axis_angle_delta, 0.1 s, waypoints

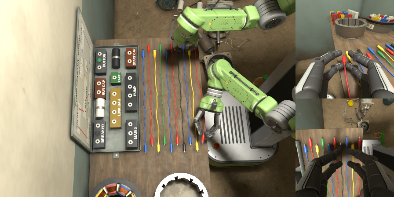R 376 -183 99, 0 -17 -99, -100 0 0, 12, tips 18 -14 147, 18 14 147, -18 14 147, -18 -14 147. L 312 185 46, 26 87 -42, 96 -28 1, 13, tips 18 15 147, 18 -14 147, -18 -8 145, -18 9 146. Base. Camera 522 465 1274, 1 -33 -94, -100 3 -2

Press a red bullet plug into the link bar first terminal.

right position: -0.1 0.0 0.0; rotation: -0.51 -0.51 -0.70 0.1; gripper: 1.3; index: 0.0 0.0 0.0; middle: 0.0 0.0 0.0; ring: 0.0 0.0 0.0
left position: 1.0 -0.3 0.9; rotation: -0.97 0.13 0.22 13.5; gripper: 1.3; thumb: 0.0 0.0 0.0; index: 0.0 0.0 0.0; middle: 0.0 1.7 -1.0; ring: 0.0 -1.3 -0.5
base: -0.1 0.0 0.0
